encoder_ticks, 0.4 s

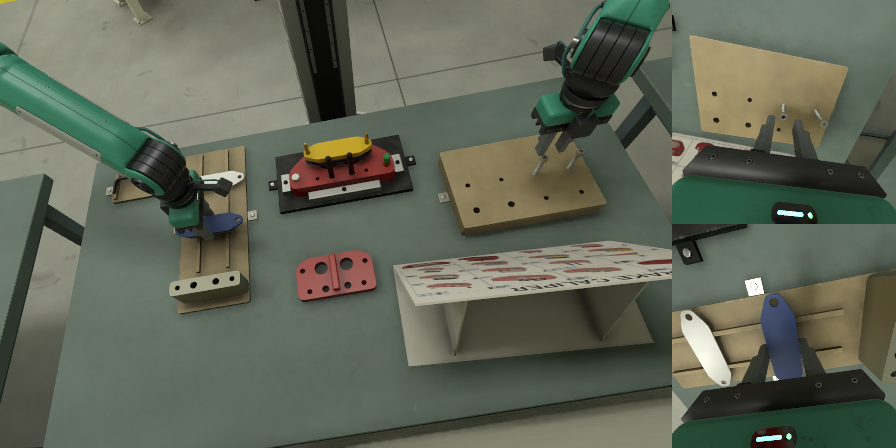R joints 73 64 -112 107 -111 58 -32, 467 -373 845, 0 -1 -100, 99 -12 0, 44. L joints 87 52 -115 100 -97 64 -137, 563 316 924, 0 0 -100, 12 99 0, 27. Torso joints 762. Base. Camera 918 -126 1541, -46 2 -89, 25 96 -11
2880,2771,775,3265,785,2707,1684,44,3037,2641,745,3181,943,2774,486,27,762,0,0,2048

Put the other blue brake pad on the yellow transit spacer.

2943,2761,798,3384,796,2807,1783,30,3036,2640,744,3180,943,2773,485,27,763,0,0,2048
